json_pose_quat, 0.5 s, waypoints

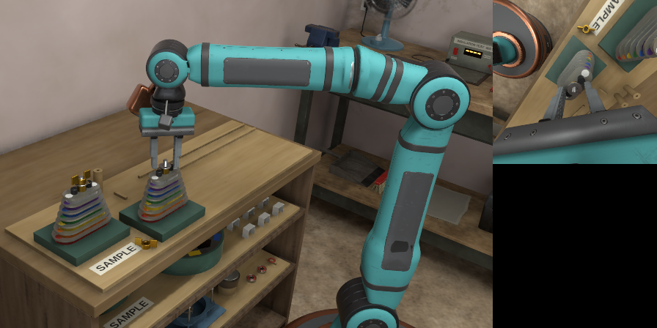R 460 345 161, 0 0 -100, 54 84 0, 37. Camera -362 1136 772, 53 -71 -47, -76 -64 10
{"arm": {"position": [0.460, 0.345, 0.161], "rotation": [0.001, -0.279, -0.960, 0.001], "gripper": 0.037}}

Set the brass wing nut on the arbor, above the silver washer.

{"arm": {"position": [0.458, 0.346, 0.181], "rotation": [-0.001, -0.258, -0.966, -0.001], "gripper": 0.056}}
